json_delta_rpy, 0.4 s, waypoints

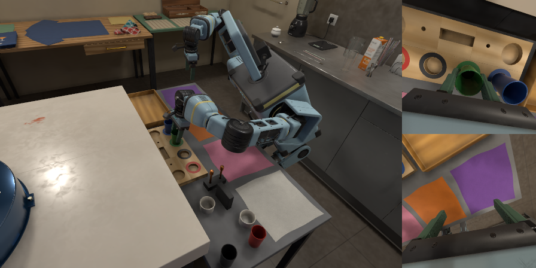R 418 -271 1007, 0 0 -100, 0 -100 0, 110. L 566 82 861, 21 5 -98, 24 -97 0, 49. Base. Camera 726 918 1604, -25 -72 -65, -96 27 7

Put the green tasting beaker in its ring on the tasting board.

{"right": {"position": {"x": 0.3, "y": -0.1, "z": -0.2}}, "left": {"position": {"x": 2.1, "y": -0.1, "z": -4.1}, "rotation": {"roll": 0.2, "pitch": 0.5, "yaw": -1.0}, "grip": 0.37}, "base": {"forward": -0.2, "left": 0.2, "turn_left": 0.0}}
